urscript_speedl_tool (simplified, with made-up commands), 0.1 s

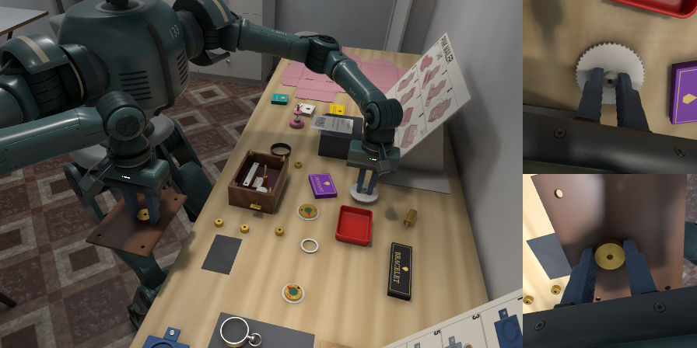R -210 513 506, 0 100 0, -96 0 28, 29. L 265 618 705, 0 100 0, -96 0 27, 15. Base. Camera 646, 1 63 77, 100 -2 0

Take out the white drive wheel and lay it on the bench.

right: speedl(in_tool([0.000, 0.000, 0.000, 0.00, 0.00, 0.00]), a=5)
right: rq_move(255)
left: speedl(in_tool([-0.001, -0.002, 0.009, 0.00, 0.00, 0.00]), a=5)
left: rq_move(255)
set_base([0.000, 0.000, 0.00])
